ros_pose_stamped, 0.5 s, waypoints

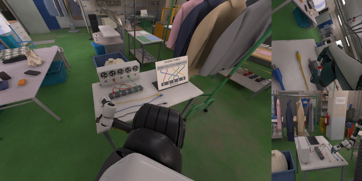R 419 -412 907, 15 -53 -84, 92 -23 31, 15, tips 17 26 107, 17 68 108, 6 44 75, -10 40 66, -21 39 60. Base. Head -67 45. Camera 26 -79 1514, 27 -65 -71, -92 -39 1
pose: {position: {x: 0.4187, y: -0.4124, z: 0.9067}, orientation: {x: 0.778, y: 0.559, z: -0.096, w: 0.270}}
gripper: {position: 0.0147}
thumb: {thumb_x: 0.0171, thumb_y: 0.0262, thumb_z: 0.1066}
index: {index_x: 0.0173, index_y: 0.0679, index_z: 0.1080}
middle: {middle_x: 0.0059, middle_y: 0.0438, middle_z: 0.0747}
ring: {ring_x: -0.0100, ring_y: 0.0401, ring_z: 0.0661}
little: {little_x: -0.0210, little_y: 0.0388, little_z: 0.0596}
base: {forward: 0.0000, left: 0.0000, turn_left: 0.000}
head: {pan: -1.169, tilt: 0.780}

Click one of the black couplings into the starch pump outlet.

pose: {position: {x: 0.3843, y: -0.3499, z: 0.8868}, orientation: {x: 0.865, y: 0.487, z: 0.082, w: 0.090}}
gripper: {position: 0.0150}
thumb: {thumb_x: 0.0171, thumb_y: 0.0261, thumb_z: 0.1066}
index: {index_x: 0.0168, index_y: 0.0679, index_z: 0.1081}
middle: {middle_x: 0.0057, middle_y: 0.0437, middle_z: 0.0742}
ring: {ring_x: -0.0101, ring_y: 0.0402, ring_z: 0.0660}
little: {little_x: -0.0207, little_y: 0.0387, little_z: 0.0597}
base: {forward: 0.0000, left: 0.0001, turn_left: 0.000}
